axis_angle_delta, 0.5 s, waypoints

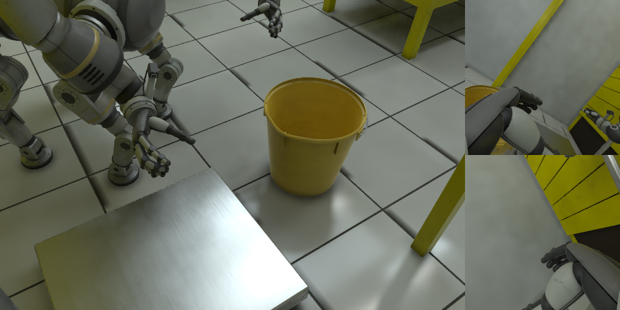R 463 -432 440, 94 -26 -24, -22 -96 18, 72, tips 13 -2 104, 18 82 106, 3 82 105, -10 82 102, -24 82 89. L 505 122 418, -47 -87 -13, -87 48 -9, 81, tips 13 10 103, 18 -89 104, 3 -89 105, -11 -90 102, -24 -88 86. Camera 673 -907 941, -16 69 -71, 97 23 1

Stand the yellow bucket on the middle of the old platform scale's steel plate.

right position: 6.9 5.1 0.3; rotation: -0.55 0.40 0.73 21.2; gripper: 7.2; thumb: 0.0 0.0 0.0; index: 0.0 0.0 0.0; middle: 0.0 0.0 0.0; ring: 0.0 0.0 0.0; little: 0.0 0.0 0.0
left position: -0.2 3.4 0.3; rotation: -0.82 -0.38 -0.43 0.1
